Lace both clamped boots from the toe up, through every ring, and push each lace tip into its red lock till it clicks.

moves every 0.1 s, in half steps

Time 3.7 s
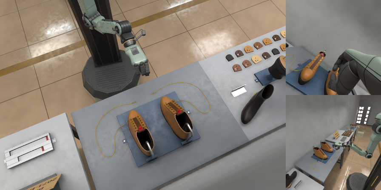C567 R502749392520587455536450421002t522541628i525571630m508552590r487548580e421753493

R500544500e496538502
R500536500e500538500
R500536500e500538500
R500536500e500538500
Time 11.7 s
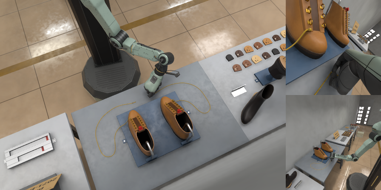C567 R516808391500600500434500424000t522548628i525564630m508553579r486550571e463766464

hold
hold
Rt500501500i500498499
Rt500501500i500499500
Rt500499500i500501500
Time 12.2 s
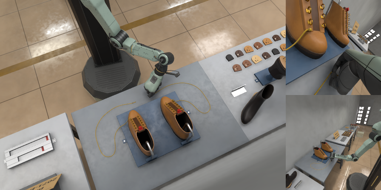C567 R516808391500600500435500424000t522548628i525564631m508553579r486550571e463766464

hold
Rt500498500i500502500
Rt500496500i499505500m500500503r500499503
Rt500495500i499506500m500498505r500498506
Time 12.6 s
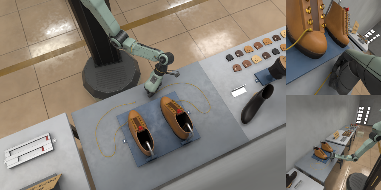C567 R516808391500600500435500424000t522545628i525568630m508553581r486550573e463766464

Rm500500507r500499506
Rm500500506r500499505
Ri500501500m500501504r500500503
R500496500m500500503
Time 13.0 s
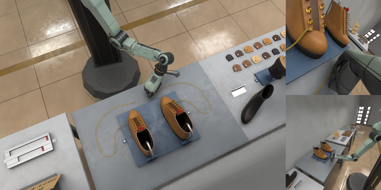C567 R516808391500600500435500424001t522542628i524571630m508552588r486548579e463766464

R500484500r500500501
R500474498498492500500
R500474498498474500500
R500482498500458500500
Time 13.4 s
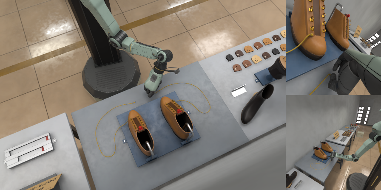C567 R516803390500600500445500416001t522541628i524572630m508552589r487548579e461767465

R500488498500448500500
R500492498500444500500
R502494498500442500500
R502496498500442500500
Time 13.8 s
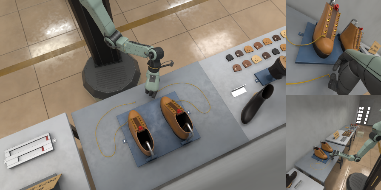C567 R516801390500600500486500401001t522541628i524572630m508552589r487548579e453772469

R500496498500442500500
R500494498500442498500
R500496498500442498500
R500498496500444500500
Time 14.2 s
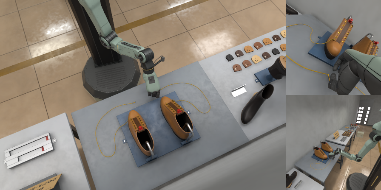C567 R516800389500600500531500405001t522541628i524572630m508552589r487548579e445775471

R502496496500444500500
R502498498500442498500
R500498498500442498500
R500498498498442500500
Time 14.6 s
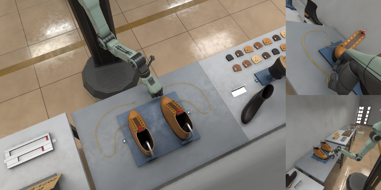C567 R517799389500600499569499427001t522541628i524572630m508552589r487548579e441775469

R500500496498442500500
R500500496500442500500
R500500496500444500500
R500502498498444498500
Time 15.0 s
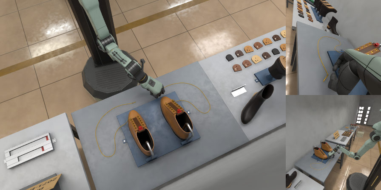C567 R517799388500600498591499459001t522541628i524572630m508552589r487548579e441773463

R502502498498442498500
R502502498498442500500
R500502496498442500500
R500502496498442500500
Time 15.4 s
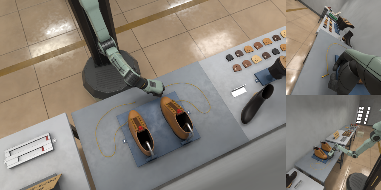C567 R517800387502600496600498509001t522541628i524572630m508552589r487548579e444769454

R500502496498442500500
R500502496498444500500
R502502498498444500500
R502502498498442500500
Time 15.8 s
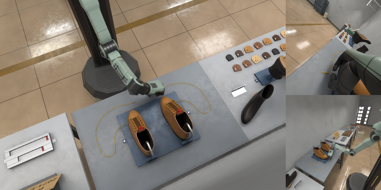C567 R517800387505600495586498551001t522541628i524572630m508552589r487548579e449763444

R502502498498442500500
R500502498498454500500
R500500498500478500500
hold
